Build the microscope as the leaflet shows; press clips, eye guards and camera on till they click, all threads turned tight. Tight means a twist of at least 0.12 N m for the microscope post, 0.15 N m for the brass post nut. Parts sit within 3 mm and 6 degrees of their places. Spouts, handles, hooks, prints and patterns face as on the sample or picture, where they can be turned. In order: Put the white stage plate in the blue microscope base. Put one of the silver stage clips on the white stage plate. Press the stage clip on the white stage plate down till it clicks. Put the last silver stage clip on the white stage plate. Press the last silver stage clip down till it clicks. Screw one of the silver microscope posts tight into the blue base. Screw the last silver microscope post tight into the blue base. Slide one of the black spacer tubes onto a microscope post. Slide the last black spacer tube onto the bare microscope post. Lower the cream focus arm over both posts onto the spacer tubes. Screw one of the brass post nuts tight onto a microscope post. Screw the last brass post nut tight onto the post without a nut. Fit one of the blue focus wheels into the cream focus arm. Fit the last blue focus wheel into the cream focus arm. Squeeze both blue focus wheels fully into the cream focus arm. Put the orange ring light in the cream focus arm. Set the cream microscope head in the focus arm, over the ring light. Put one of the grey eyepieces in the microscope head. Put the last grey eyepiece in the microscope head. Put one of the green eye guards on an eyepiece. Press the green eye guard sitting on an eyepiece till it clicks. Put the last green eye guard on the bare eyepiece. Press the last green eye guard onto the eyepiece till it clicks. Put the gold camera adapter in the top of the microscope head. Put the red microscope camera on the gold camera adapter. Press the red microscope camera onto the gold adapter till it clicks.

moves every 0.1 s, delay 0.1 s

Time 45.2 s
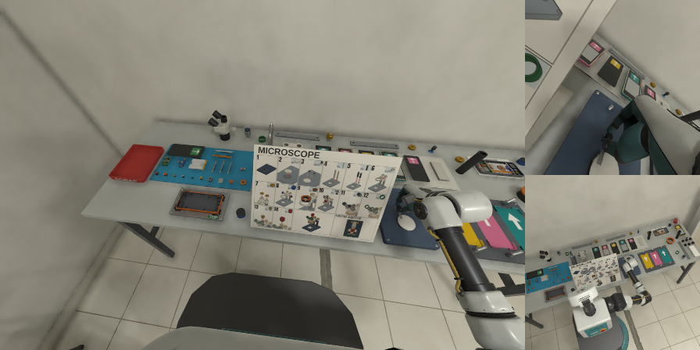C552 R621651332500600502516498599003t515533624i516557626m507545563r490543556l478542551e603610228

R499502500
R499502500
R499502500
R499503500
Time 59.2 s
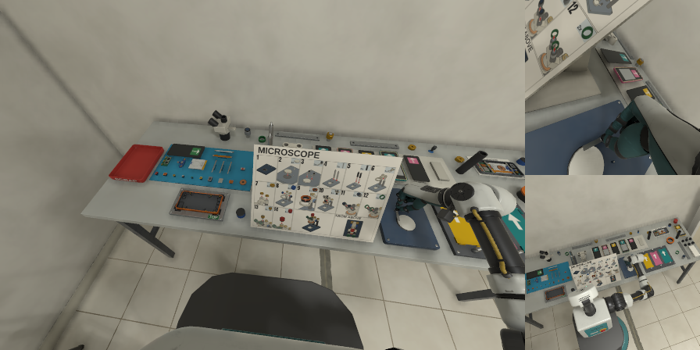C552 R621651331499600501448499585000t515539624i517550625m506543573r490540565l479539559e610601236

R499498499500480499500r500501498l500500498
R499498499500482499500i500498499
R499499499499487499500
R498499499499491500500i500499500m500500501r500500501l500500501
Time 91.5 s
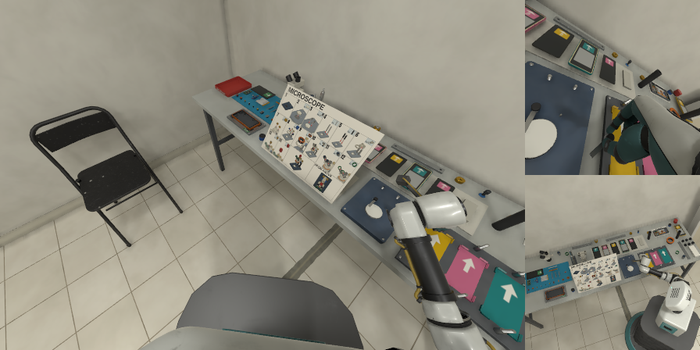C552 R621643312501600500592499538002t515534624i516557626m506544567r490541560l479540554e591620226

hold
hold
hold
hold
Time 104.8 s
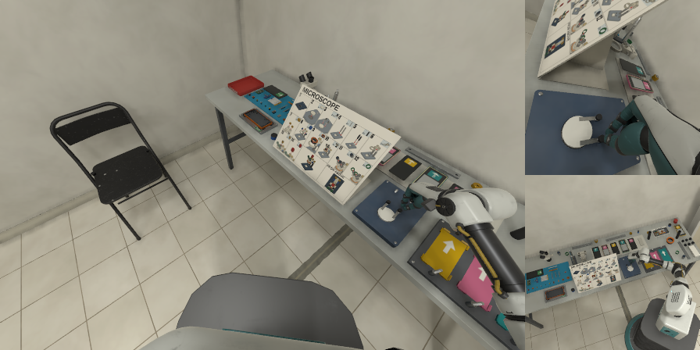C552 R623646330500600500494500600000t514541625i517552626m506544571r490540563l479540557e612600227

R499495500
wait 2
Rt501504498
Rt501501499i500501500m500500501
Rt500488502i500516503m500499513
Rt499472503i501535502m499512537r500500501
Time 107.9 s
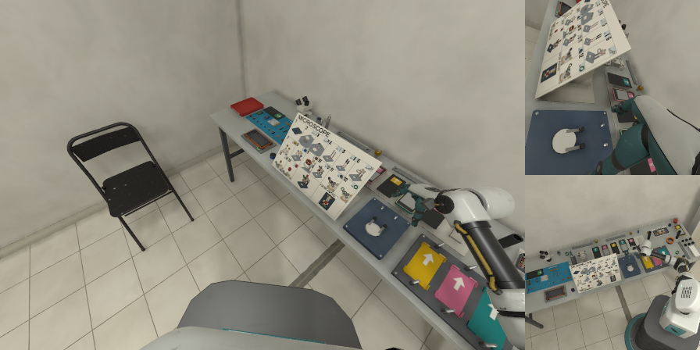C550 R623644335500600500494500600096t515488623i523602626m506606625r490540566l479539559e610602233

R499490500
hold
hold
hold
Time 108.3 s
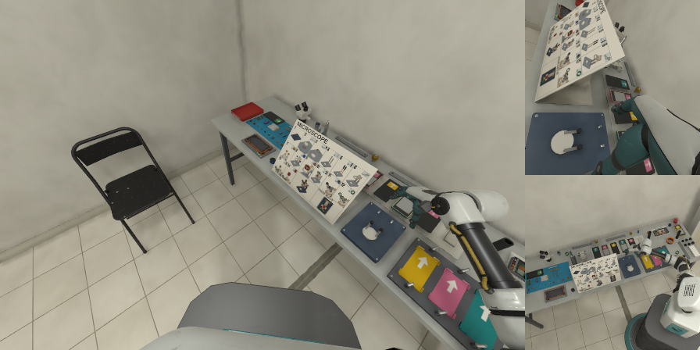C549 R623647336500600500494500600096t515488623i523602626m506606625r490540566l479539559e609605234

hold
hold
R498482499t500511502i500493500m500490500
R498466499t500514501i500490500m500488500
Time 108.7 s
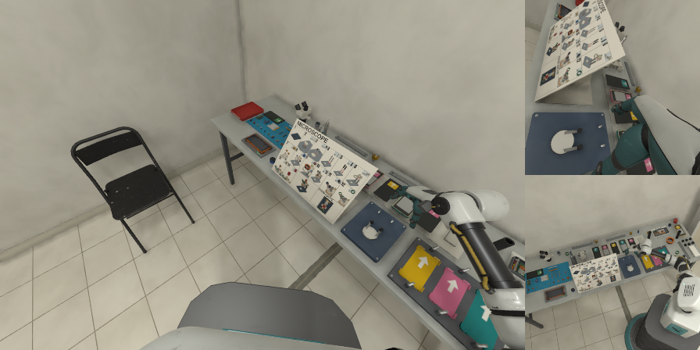C549 R623647336500600500494500600096t515488623i523602626m506606625r490540566l479539559e609604234

R498450500t500514501m500488500
R497444502i501491499m500488500
R491445512500499500500i501490500m500488500
R483455524500498500500t500502498i500489500m500488500
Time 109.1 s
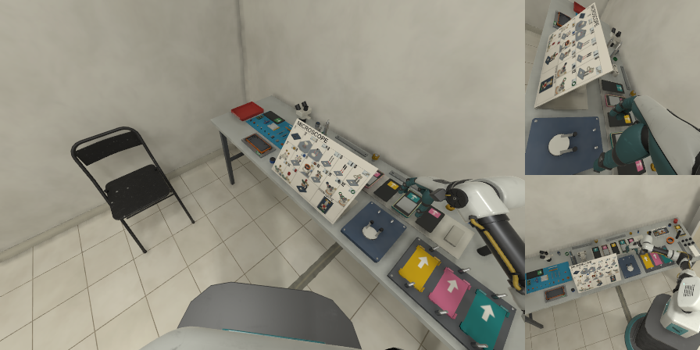C549 R623628336500600500494500600070t515504626i524589625m506590625r490540566l479539559e617593235

R475472537t500509499i500488500m500488500
R471487544500498500500t500511500i500488500m500488500
R469496546499497500500t500512500i500495500m500495500
R471498543500497499500t500511500i500495500m500495500
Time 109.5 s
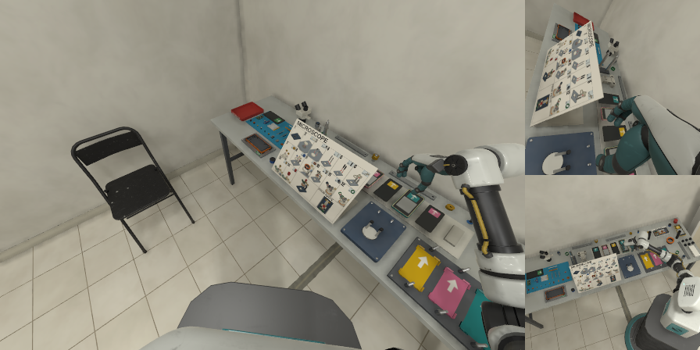C549 R614619350499600500491500600047t515512624i524574626m506574625r490540566l479539559e600606259

R476498534500498499500t500501500m500499500
R482498523500499499500t500499500i500496500m500497500r500500499l500500499
R490498511t500504500i500499500r500500501l500500501
Rt500504500i500499500r500500499l500500499
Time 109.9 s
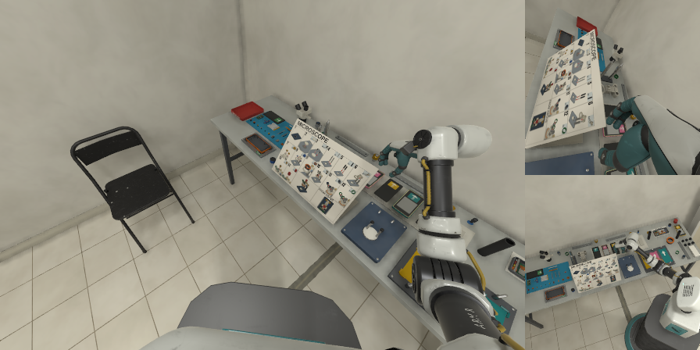C549 R606619362500600499488501599039t515517624i524571626m506572625r490540566l479539559e588608272

Ri500501500r500500501l500500501
Rt500502500i500499500m500498500r500500499l500500499
Rt500502500i500501500m501500500r500500501l500500501
Rm500501500
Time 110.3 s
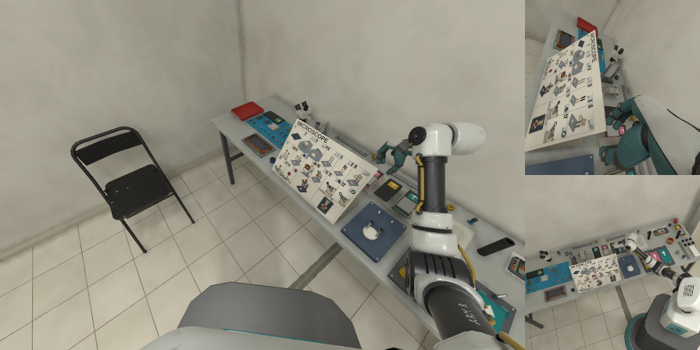C549 R605619362500600499488501599033t515522624i524571626m507570625r490540566l479539559e588608273

Rm500501500
hold
Ri500499500
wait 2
B501501500
B504503498
B509507496
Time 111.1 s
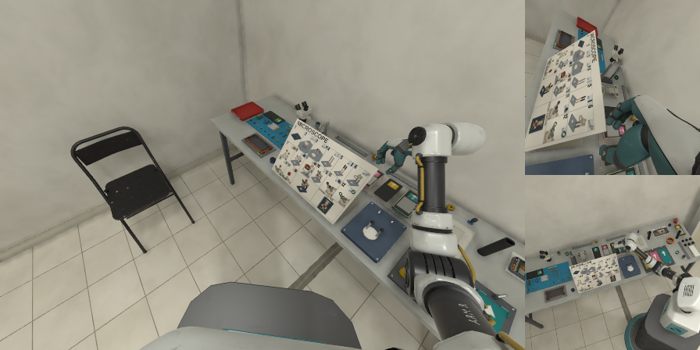C549 R605619363500600500488500599033t515522624i524570626m506571625r490540567l479539560e587608273

B514511494
B520516493
B525520491
B529523489
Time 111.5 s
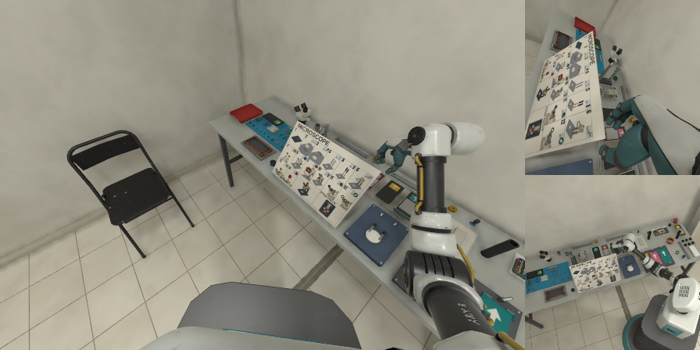C549 R605619363500600500488500599033t515522624i524570626m506571625r490540567l479539560e587608274

B533526487
B537529486
B541531484
B545534483
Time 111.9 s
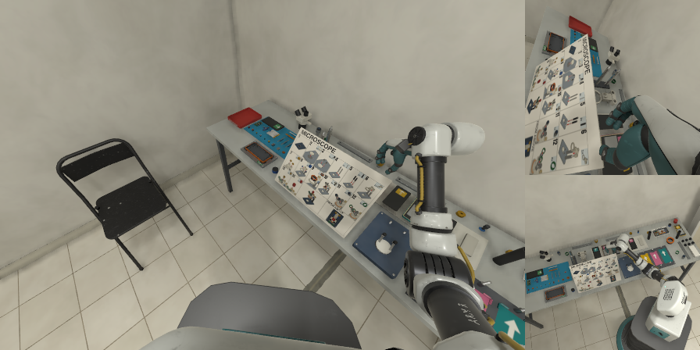C549 R605619363500600500488500599033t515522624i524570626m506571625r490540567l479539560e587608274

B547536482
B549538481
B551539480
R499498499 B552540480
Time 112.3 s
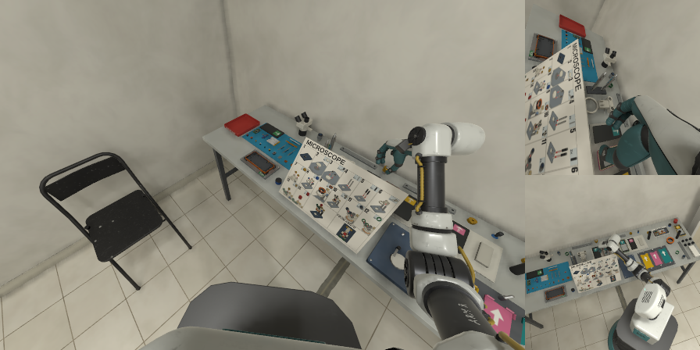C549 R605619363500600500488500599033t515522624i524570626m506571625r490540567l479539560e588608273

B552541480
B552541480
B552540480
B550538481
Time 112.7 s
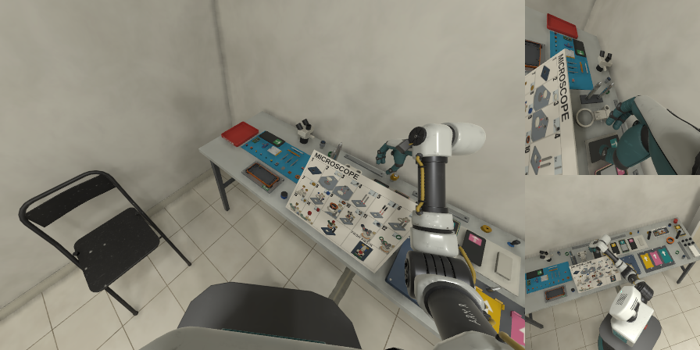C549 R606619362500600499488501599033t515522624i524570626m506571625r490540567l479539560e588608272

B549537482
B546536482
B544534483
B541532484
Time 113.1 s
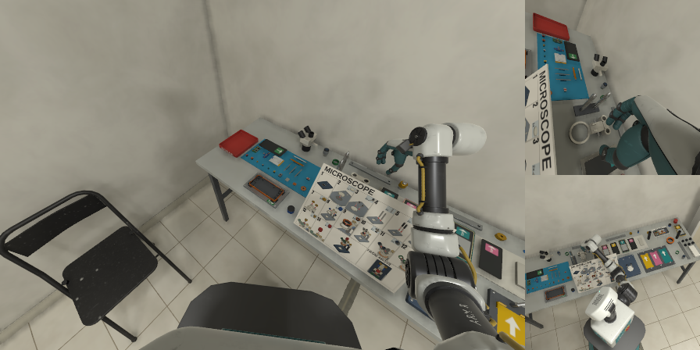C549 R606619362500600499488501599033t515522624i524570626m506571625r490540567l479539560e588608272

B537529486
B533526487
B529522489
B524519491
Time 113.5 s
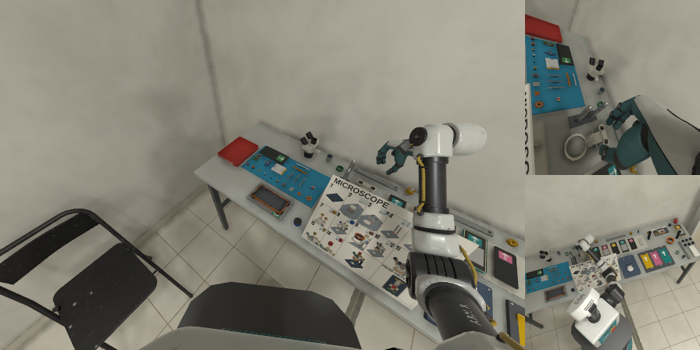C550 R606619362500600499488501599033t515522624i524570626m506571625r490540567l479539560e590608270

B519515492
B514511494
B510507496
hold
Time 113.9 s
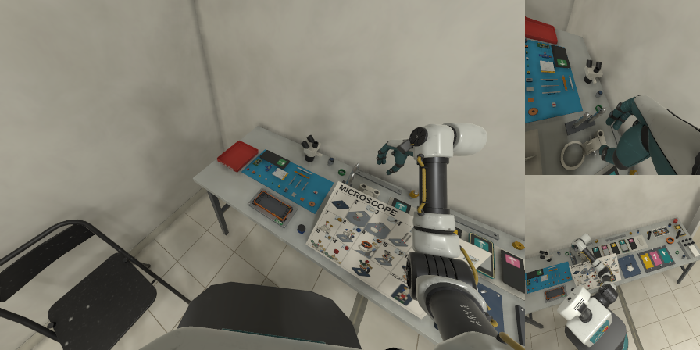C550 R606619362500600499488501599033t515522624i524570626m506571625r490540567l479539560e589608271

hold
hold
hold
hold
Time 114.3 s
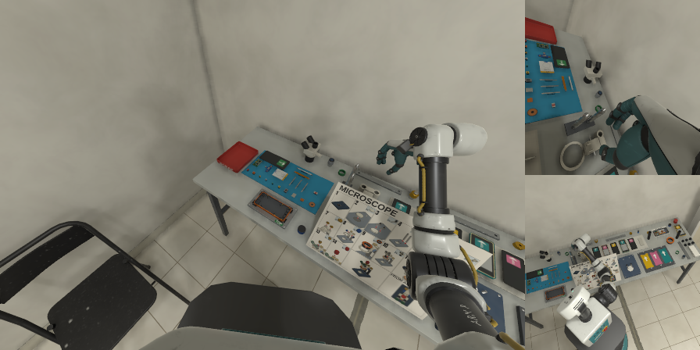C549 R606619362500600500488500599033t515522624i524570626m506571625r490540567l479539560e588608273

hold
R493509509
R489520517500499500500
R484532526500498500500
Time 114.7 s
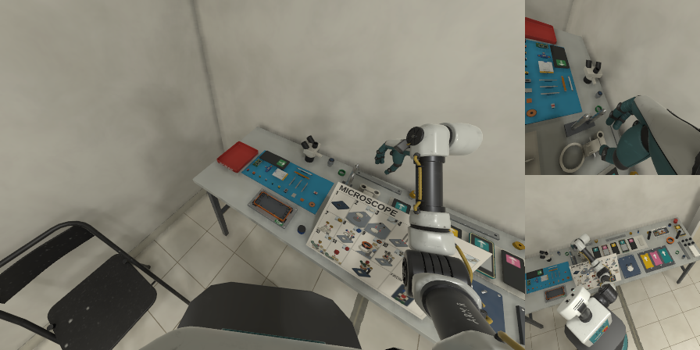C549 R604623365500600499488501599033t515522624i524570626m506571625r490540567l479539560e584609275

R482536530500497499500
R481536531
R483533528501498500500
R487525521501499500500
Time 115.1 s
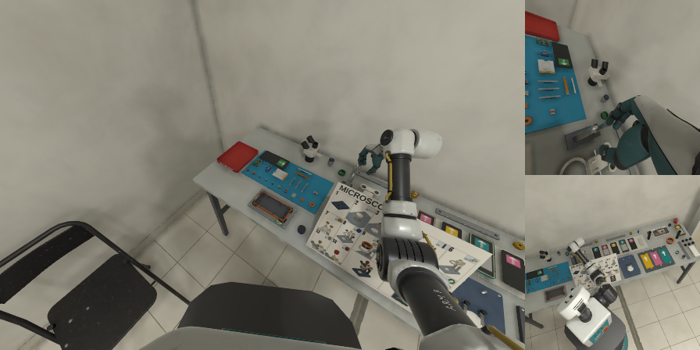C549 R598637377500600499485501599033t515522624i524570626m506571625r490540567l479539560e574608282

R490518514
R494508507500499499500
hold
hold
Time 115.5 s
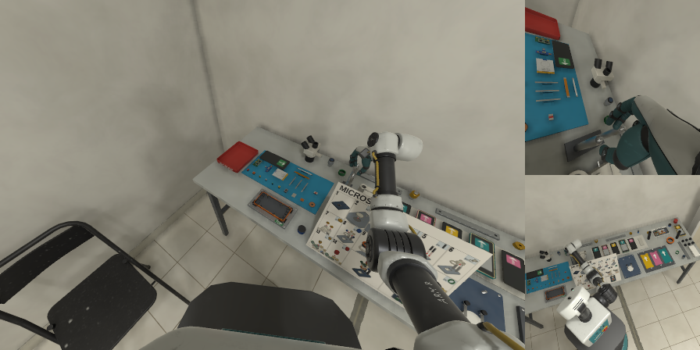C549 R595642381501600499483501599033t515522624i524570626m506571625r490540567l479539560e571607286

hold
R499507499501500500500
R499516499
R499524499
R500523499501501500500
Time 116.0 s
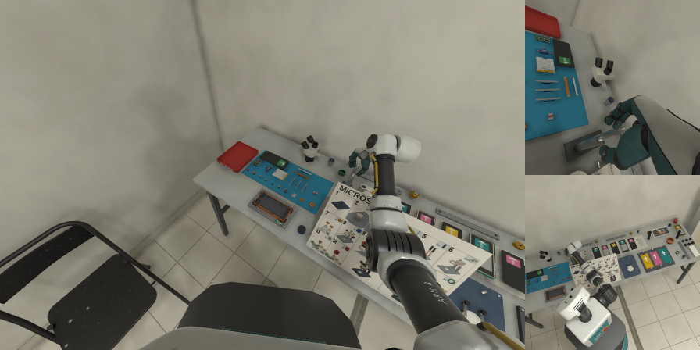C549 R595646381500600499483501599033t515522624i524570626m506571625r490540567l479539560e571608285

R500522499
R500519498
R499511498
R499504499501500500500
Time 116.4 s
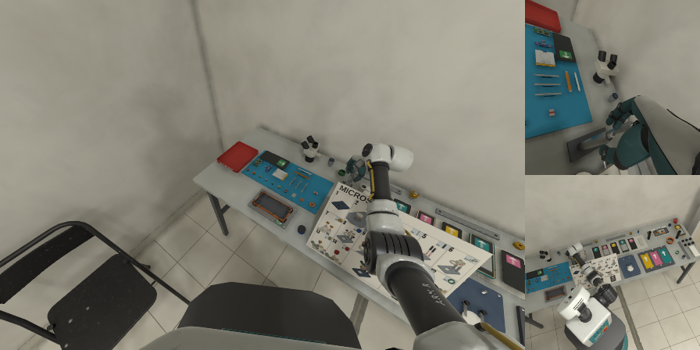C549 R596654381500600500484500599033t515522624i524570626m506571625r490540567l479539560e570608284

R499499499
hold
R499497499500500500500
Rt500505500i500494500m500495500
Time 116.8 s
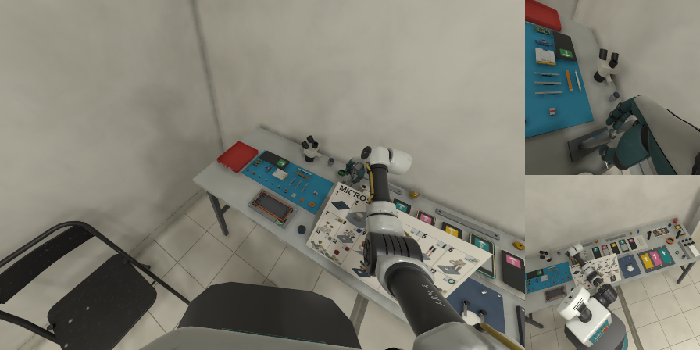C549 R596656381500600501484499599033t515522624i524570626m506571625r490540567l479539560e570609284

hold
R499498499t500505500i500494500m500495500
Rt500505500i500494500m500495500
Rt500504500i500494500m500495500
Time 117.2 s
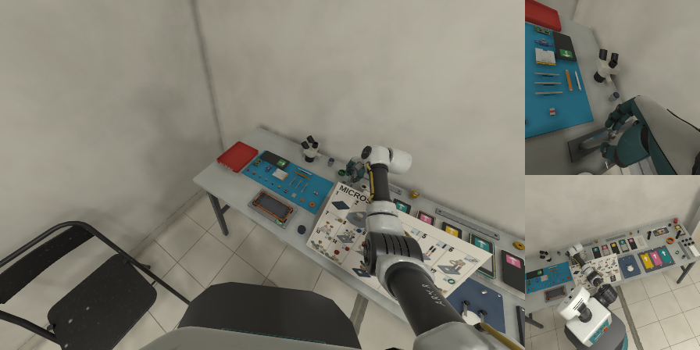C549 R596655381500600501484499599023t515527624i524565626m506566625r490540567l479539560e570609284

Rt500504500i500494500m500495500
Rt499504500i500494500m500495500
Rt499500500m500495500
Rt500504499i499497499m500499499r500500499
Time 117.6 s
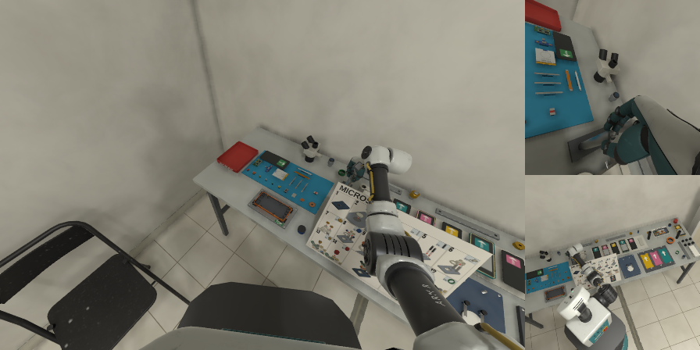C549 R596655381500600501484499599014t515530625i524559626m506561626r490540567l479539560e570609284

Rt501509497i499497498m500498498r500500498l500500498
Rt502515495i499496497m500496497r500500497l501500497
Rt502515496i499494498m500494498r500500497
Rt502513497r500500497l501501497
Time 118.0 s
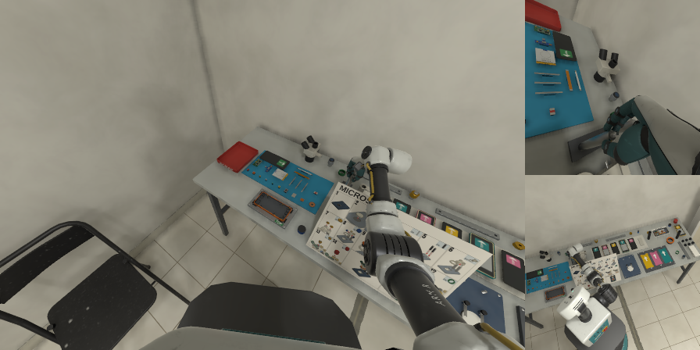C549 R596656381500600501484499599012t515532624i524558625m507561625r490540564l479539558e570609284

Ri498493498r500500497
Rm499493497r500500497l501500498
Rt501512496r500500497l500500498
hold
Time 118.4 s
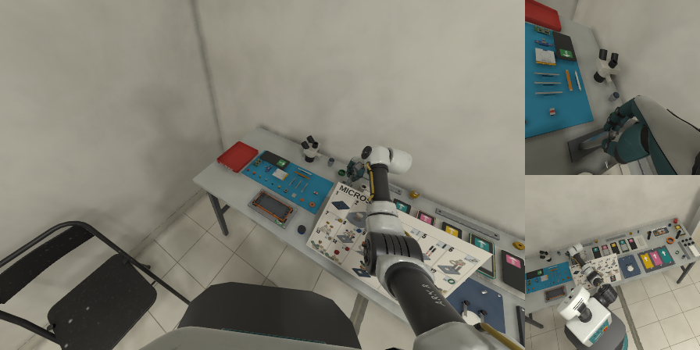C549 R596655381500600501484499599012t515532625i524558626m506560625r490540561l479540555e570609284

R499497499r500501497l500500498
R499492499
R499484499l500501498
R500471498500499500500r499501498
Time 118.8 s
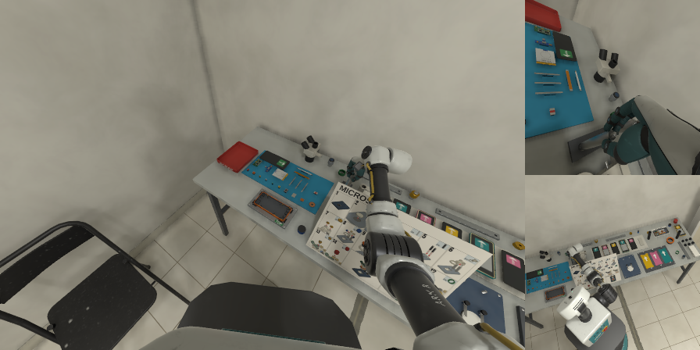C549 R596654381500600501484499599012t515532624i524558626m506560625r491541558l479540553e570609284

R502461496500498500500
R509465488500492500500
R518477480500485500500r500502499l500501499
R525490473500480500500
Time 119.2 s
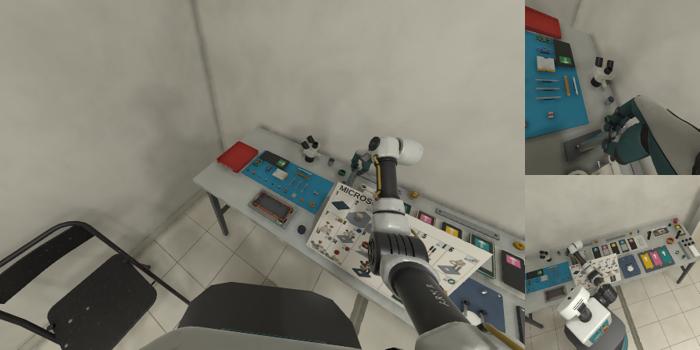C549 R597643379500600501480499598012t515532624i524558626m506560625r490542556l478541552e573608283

R528495471500478500500
R527498470500478500500
R527498471500478500500
R525497473500479500500
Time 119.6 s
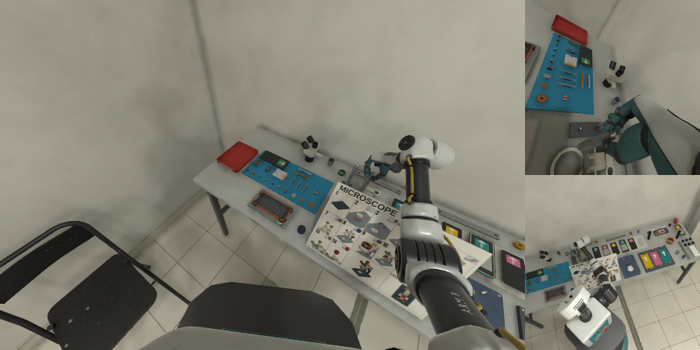C549 R608642368500600501451499587012t515532624i524558626m506560625r490543556l478542551e588604277

R522497475500481500500
R517497480500485500500
R512498485500490500500
R506497492500495500500
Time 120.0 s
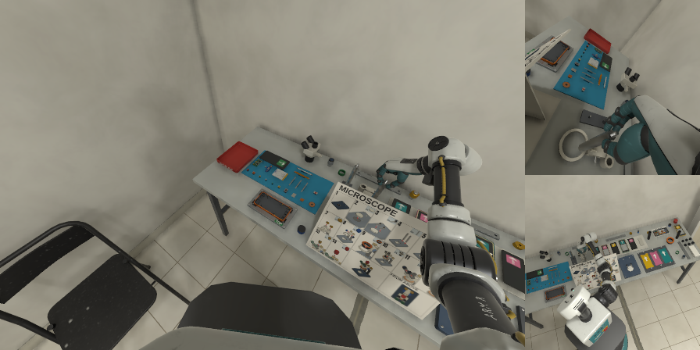C549 R617642360500600501432499574012t515532624i524558626m506560625r490543556l478542551e595599276

hold
hold
hold
B499499500
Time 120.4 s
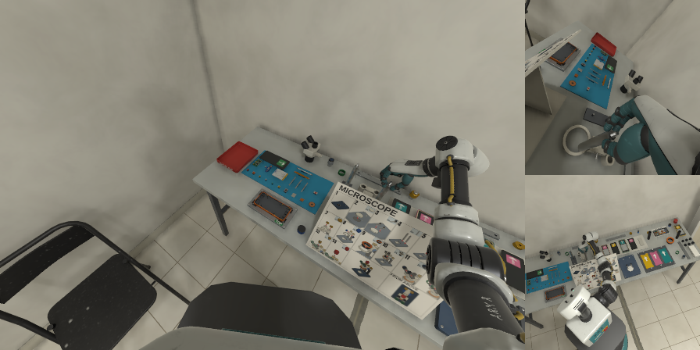C549 R618642358500600501430499572012t515532624i524558626m506560625r490543556l478542551e595599276

B498498501
R499498498 B496496503
B494494505
B491492506
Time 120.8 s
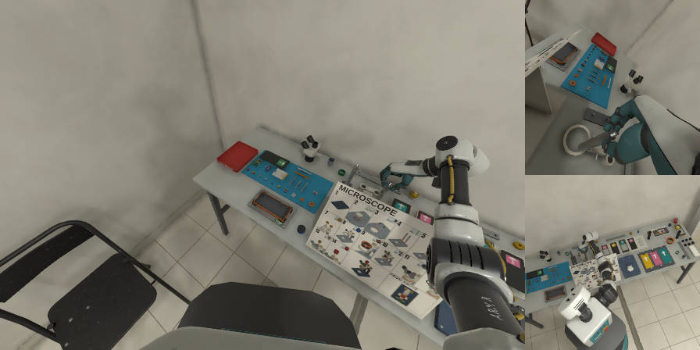C549 R618642358500600501430499572012t515532624i524558626m506560625r490543556l478542551e596599275

B488489507
B486487508
R499497498 B484485510
B483484511
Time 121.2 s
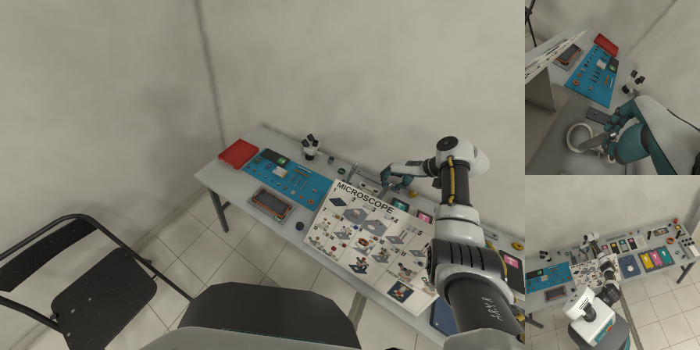C549 R618642358500600501431499572012t515532624i524558626m506560625r490543556l478542551e596599274

B480481513
B478479514
B476478515
B475476516
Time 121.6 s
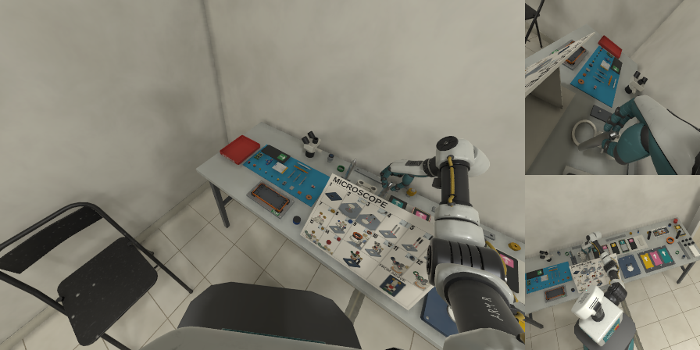C550 R618642358500600501431499572012t515532624i524558626m506560625r490543556l478542551e596599275

B473474517
B472473518
B471472519
B469470521
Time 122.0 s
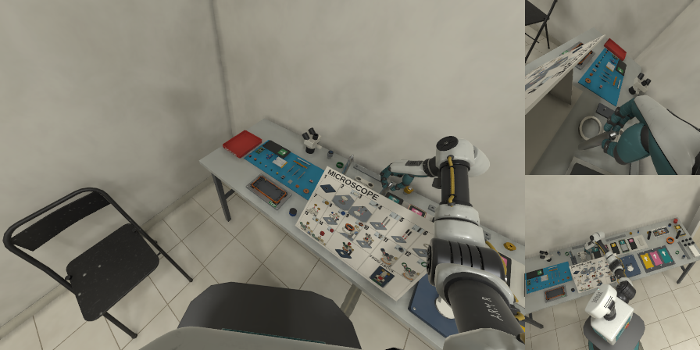C549 R618642358500600501431499572012t515532624i524558626m506560625r490543556l478542551e595599275

B468469521
B467468521
B466467522
B464466523
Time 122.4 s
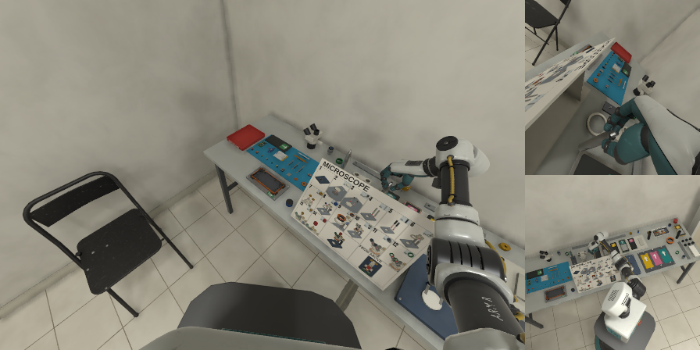C549 R618642358500600501431499572012t515532624i524558626m506560625r490543556l478542551e597599274

B464465523
B464465523
B463464524
B463464524
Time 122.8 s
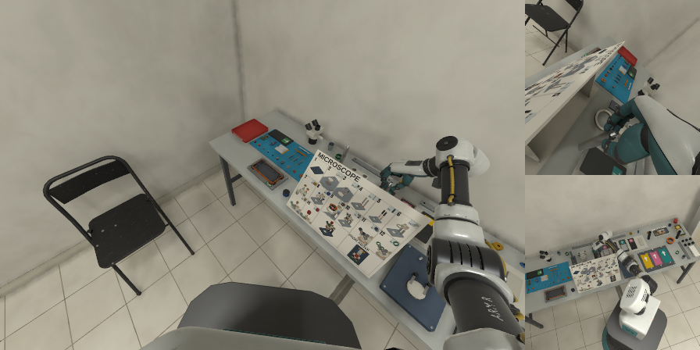C549 R618642358500600501431499572012t515532624i524558626m506560625r490543556l478542551e596599274

B463464524
B463465524
B463464524
B464465524
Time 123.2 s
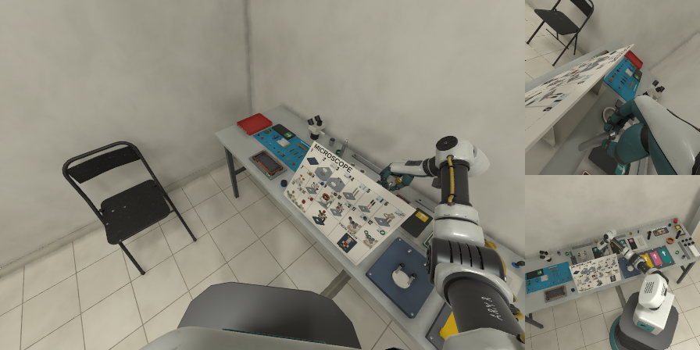C549 R618642358500600501431499572012t515532624i524558626m506560625r490543556l478542551e596599274

B464465523
B464465523
B465466523
B466467522
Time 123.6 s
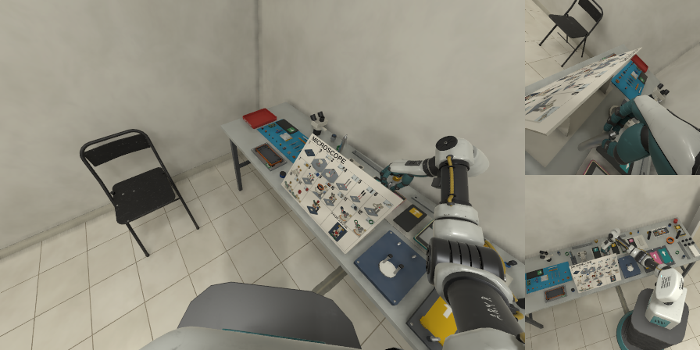C549 R618642358500600501431499572012t515532624i524558626m506560625r490543556l478542551e595599276

B467469521
B468470520
B470471520
B471472519
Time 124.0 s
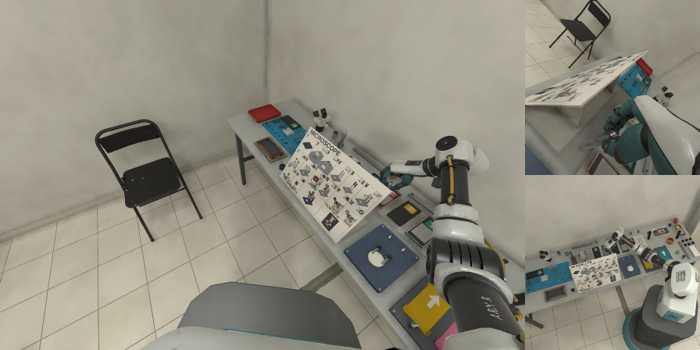C549 R618642359500600501431499572012t515532624i524558626m506560625r490543556l478542551e596599275

B472473518
B474475517
B476477515
B478479514
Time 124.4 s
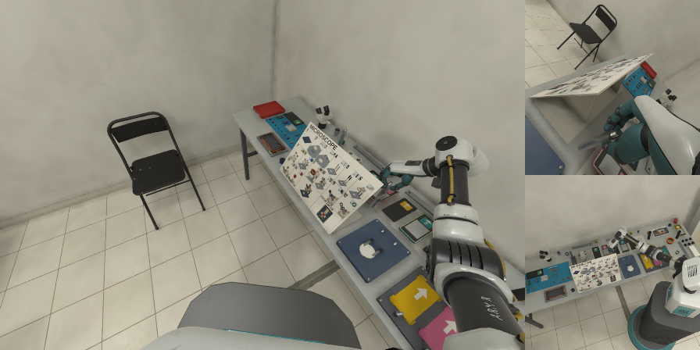C549 R618642359500600501431499572012t515532624i524558626m506560625r490543556l478542551e595599276

B479480513
B481482513
B483484511
B486486509
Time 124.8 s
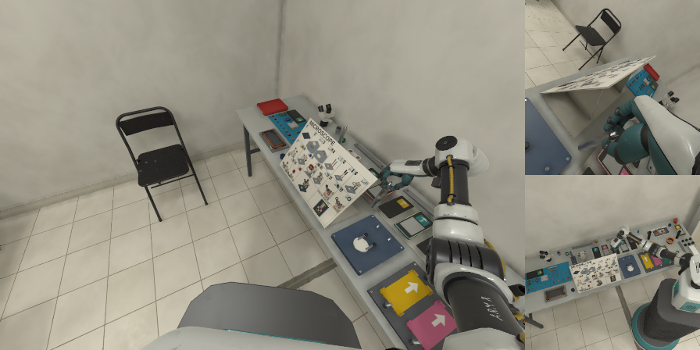C549 R618642359500600501431499572012t515532624i524558626m506560625r490543556l478542551e595599276

B488488508
B490491507
Rt500512496 B492493505
B495495503
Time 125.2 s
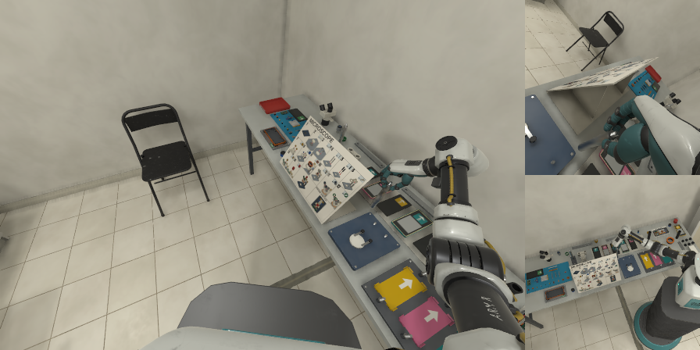C549 R618642359500600501431499572012t515532624i524558626m506560625r490543556l478542551e595599276

B497497502
hold
hold
hold
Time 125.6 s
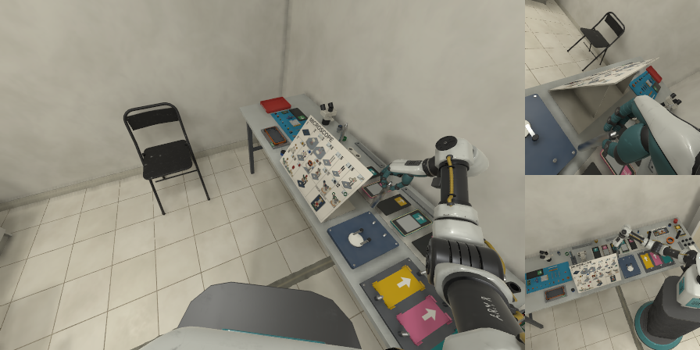C549 R618642359500600501431499572012t515532624i523557626m506560625r490543556l478542551e595599276

R499497490500496500500t501515496i499492498m500493497
R501497480501492500500t502520493i498490496m500490495
R502498470501488500500
R502499467501486500500t502521493i498489496m499489496
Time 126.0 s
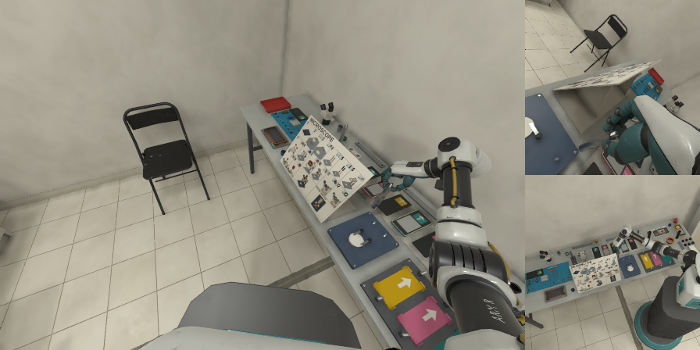C549 R618642354500600501426499567011t515532624i524557626m506560625r490543556l478542551e598600270

R501505470500487500500
R500512477500490500500m499489495
R499516487500494500500
R499514494
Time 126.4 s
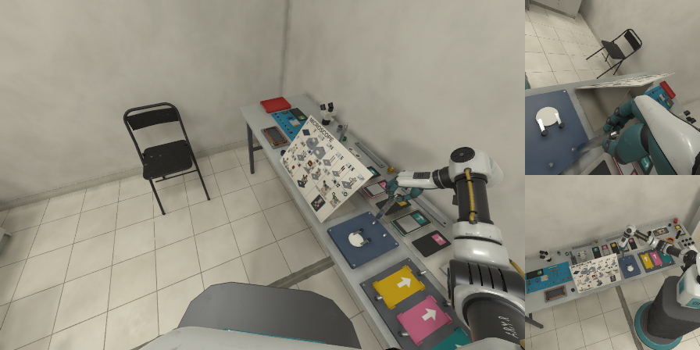C549 R619645344500600502416499555010t515533624i524556625m505560626r490543556l478542551e601601265

R499508498
hold
hold
hold
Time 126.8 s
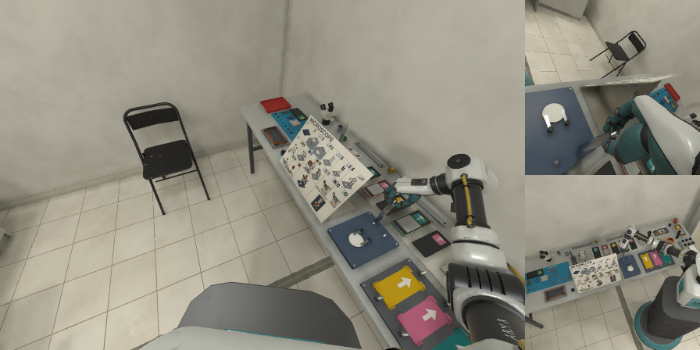C549 R619649343500600502416499554010t515533624i524556625m505560625r490543556l478542551e601602264

hold
hold
R499498499500500501500
R499499499500500502500
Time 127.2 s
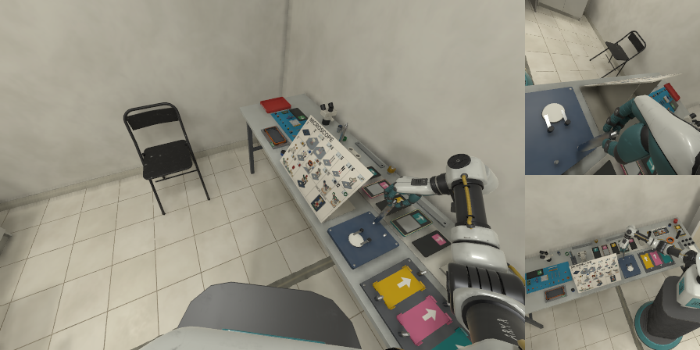C549 R619649344499600502416498554010t515533624i524556625m505560625r490543556l478542551e601602265

R499500498
R499501498500500501500
R499502498
R498502499t503521493
